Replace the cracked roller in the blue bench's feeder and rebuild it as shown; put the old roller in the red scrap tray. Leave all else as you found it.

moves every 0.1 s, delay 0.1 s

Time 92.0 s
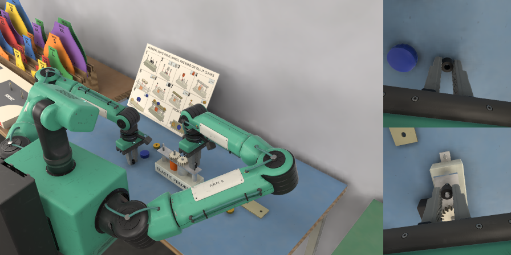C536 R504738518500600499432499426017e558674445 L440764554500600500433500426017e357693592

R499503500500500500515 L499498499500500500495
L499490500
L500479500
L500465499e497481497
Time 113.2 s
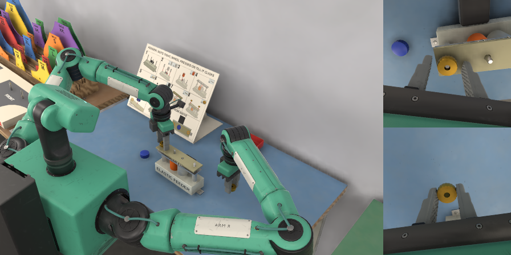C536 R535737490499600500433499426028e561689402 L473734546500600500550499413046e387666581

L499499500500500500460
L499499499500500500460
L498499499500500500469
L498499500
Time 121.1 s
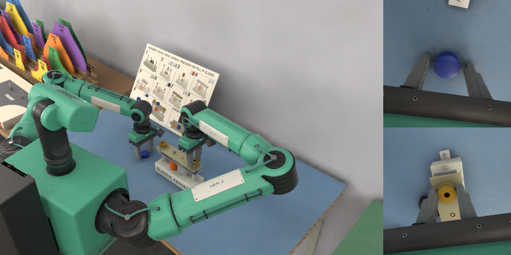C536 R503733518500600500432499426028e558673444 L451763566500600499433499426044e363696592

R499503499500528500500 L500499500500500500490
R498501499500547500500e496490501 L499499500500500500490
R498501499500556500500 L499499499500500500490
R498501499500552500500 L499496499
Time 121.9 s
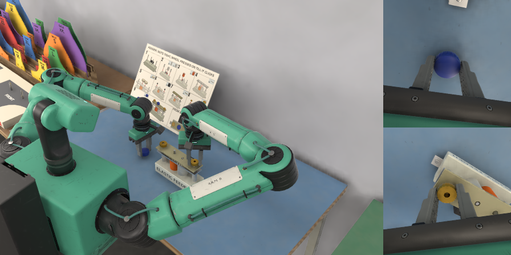C536 R504734518500600499400500506039e556668443 L451757566499600499433499426039e362691592

L488451511e485477496
R499499499 L484458515
L484470514
R497499499500497500500 L488482510
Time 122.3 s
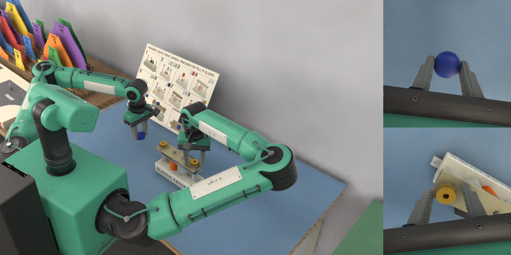C536 R503735518500600499400500507046e556668443 L446738571500600499433499426039e354683590

R493498499500491500500e498497504 L493492505501500500500
R491498496500484500500
R494498488501481500500 L499499499
R495498482500481500500
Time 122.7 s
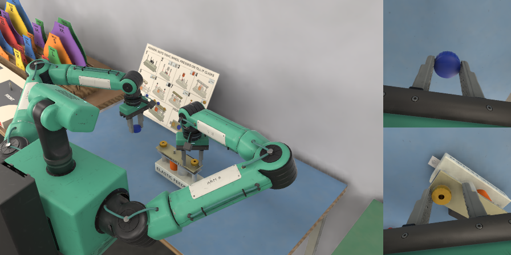C536 R502734517500600499400500490047e556668443 L444735573500600500433500426039e352683590

R491498481500481500500
R484498484500481501500
R480498491500480501500
R482498499500480500500e498499510
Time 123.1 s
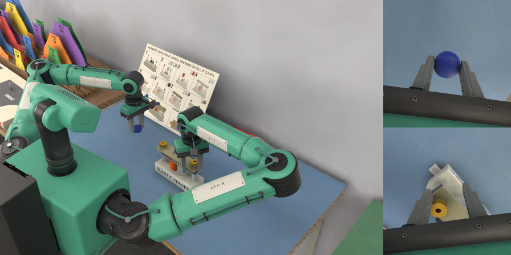C536 R500734510500600500405500468046e557670440 L444735572499600500433500426039e352683590

R488499506500480500500e498498512
R492499512500480500500
R494499513501481500500
R497499512501481500500
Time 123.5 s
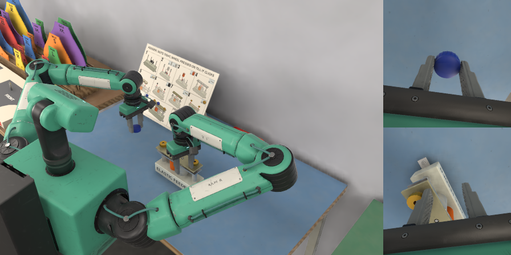C536 R494734511500600499418499442046e556669445 L443735573500600500433500426039e352683590

R504500512501481500500
R511500511501481500500
R516500506500481500500
R519499501500481499500e505507491
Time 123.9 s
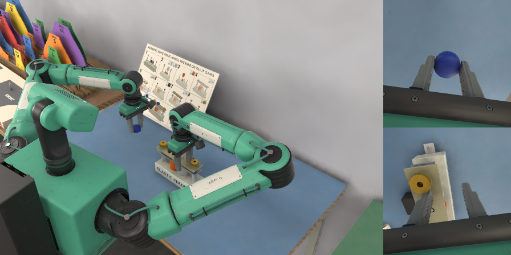C536 R495734517499600500440499420046e557673448 L443735573500600500433500426039e352683590

R522499494500481499500e505506485
R522499488500482499500
R520499486500482499500
R516499485499482499500
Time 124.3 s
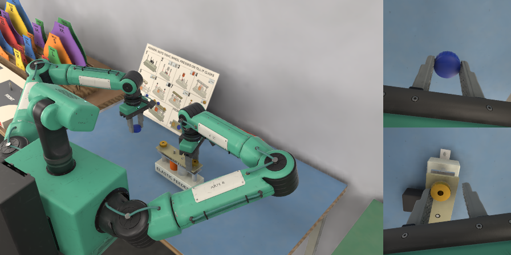C536 R504735515500600500465500406047e559676440 L444735573500600500433500426039e352683590

R509499482499481500500
R502499479499480500500
R494499481499480500500
R490499488499480500500
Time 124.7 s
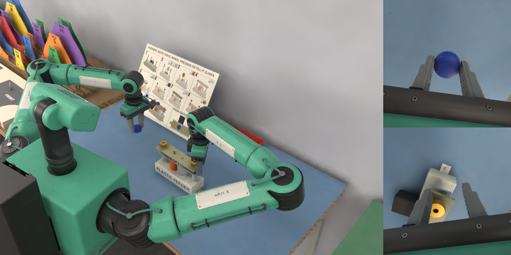C536 R509735509501600500491500400046e561679433 L444735572500600500433500426039e352683590

R486499495499480500500e499498505
R485499500500480501500
R486499503500480501500
R488500506500480500500
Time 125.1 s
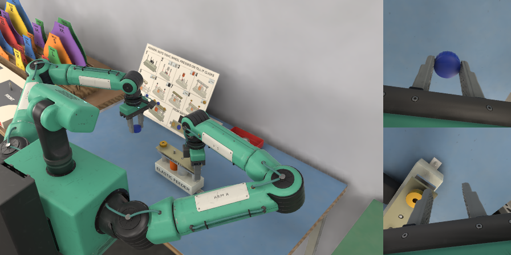C536 R505735506501600499516499401045e561679434 L444735572500600500433500426039e352683590

R490500513501481500500
R496500518501483500500
R503500518500487500500
R510500517500492500500
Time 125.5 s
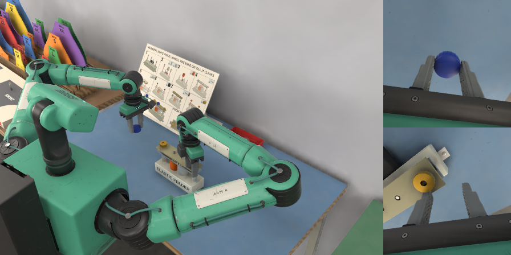C536 R501735511500600499545499411046e560680442 L443735573500600500433500426039e352683590

R517500514e500500502
R520500508
R518498502
R517498495
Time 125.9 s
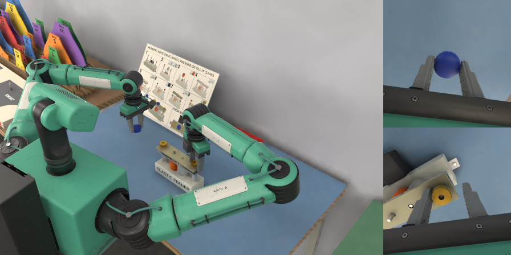C536 R506735517500600499549499413047e560680442 L444735573500600500433500426039e352683590

R515498486500500499500
R509498479
R498498477
R488498482
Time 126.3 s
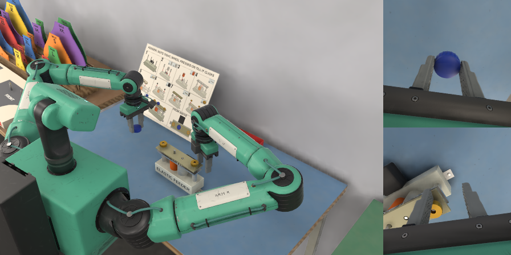C536 R513735512501600500548500412046e562682434 L444735573500600500433500426039e352683590

R481498487
R479498493
R478499499
R478499506
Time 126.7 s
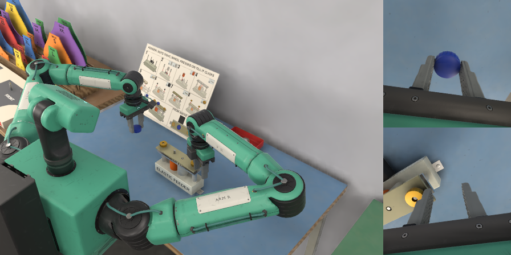C536 R508735507501600499549499413045e562682433 L444735572500600500433500426039e352683590

R475499517e495491527
R481499525
R499499525
R514499520
